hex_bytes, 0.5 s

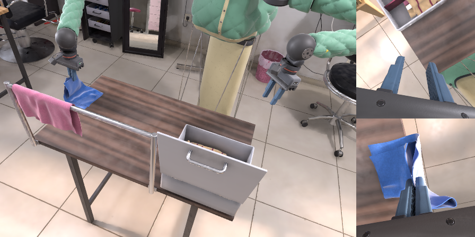R -437 773 1038, -5 100 2, -93 -6 35, 3. L 403 582 752, -18 98 -8, -40 0 91, 36. Camera 1653, 7 69 72, 100 -10 0

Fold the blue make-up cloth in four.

80A67589B4B8800802F597FD7FD801800800800AD3
